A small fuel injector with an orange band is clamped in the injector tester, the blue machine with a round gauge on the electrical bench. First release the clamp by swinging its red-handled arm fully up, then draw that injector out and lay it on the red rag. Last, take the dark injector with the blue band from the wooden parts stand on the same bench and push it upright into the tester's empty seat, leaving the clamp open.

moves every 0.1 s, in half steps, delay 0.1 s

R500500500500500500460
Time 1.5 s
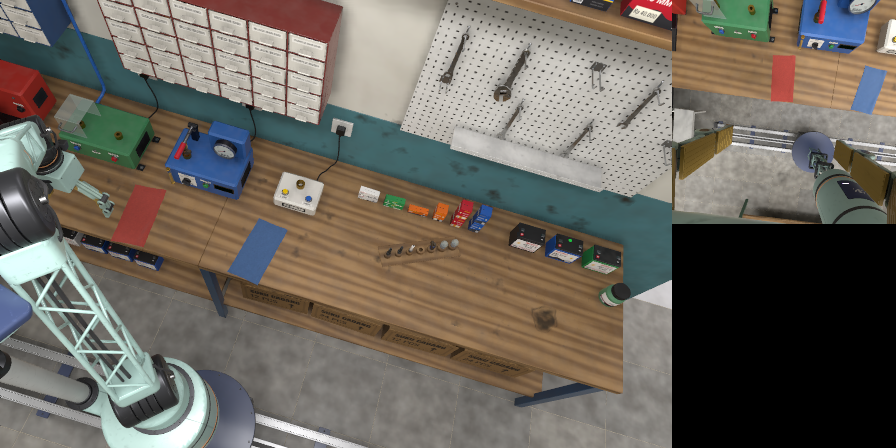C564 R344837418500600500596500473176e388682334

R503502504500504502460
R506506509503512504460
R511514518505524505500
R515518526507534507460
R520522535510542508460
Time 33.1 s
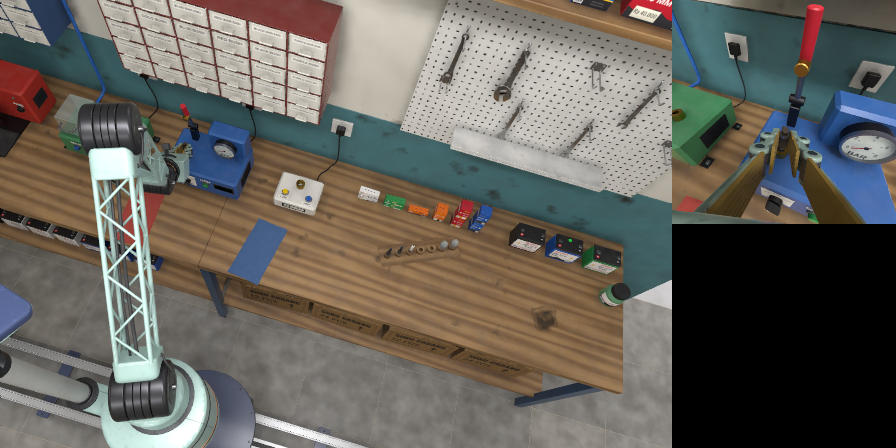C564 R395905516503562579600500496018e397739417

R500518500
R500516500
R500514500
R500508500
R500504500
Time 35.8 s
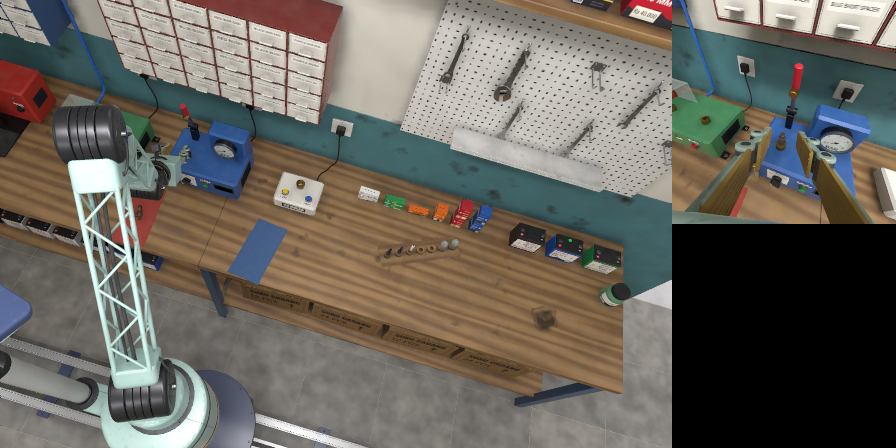C564 R394882499503561579600500496050e397717398

hold
hold
hold
hold
hold
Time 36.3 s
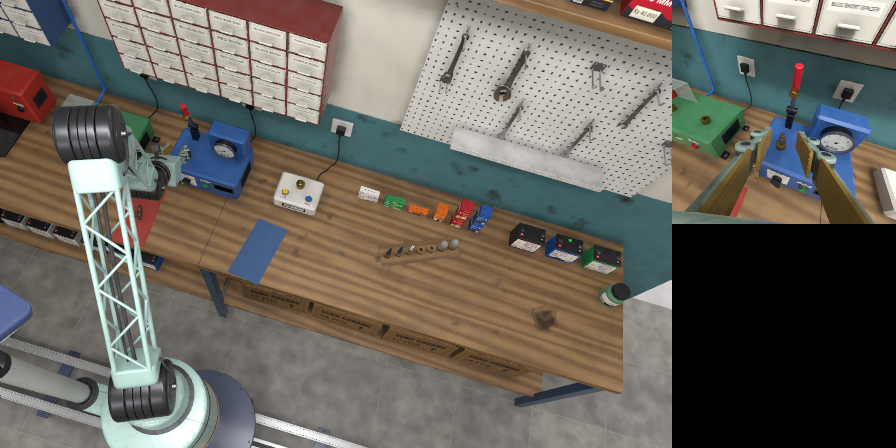C564 R394882499503561579600500496050e397717398

hold
hold
hold
hold
hold
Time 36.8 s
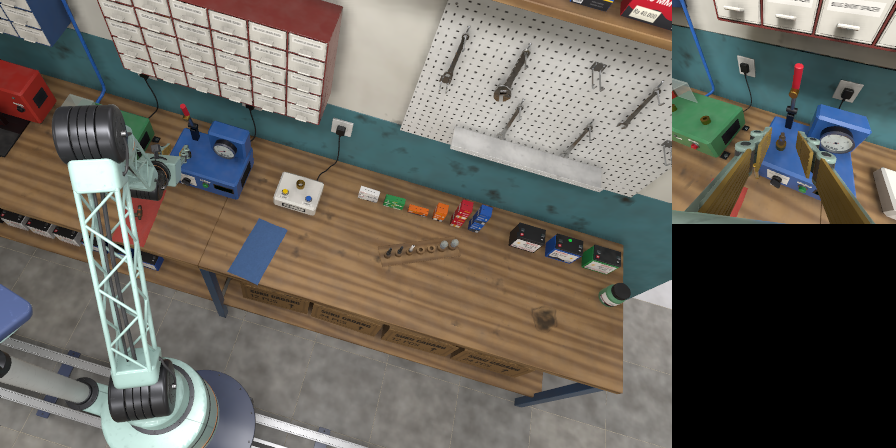C564 R394882499503561579600500496050e397717398

done
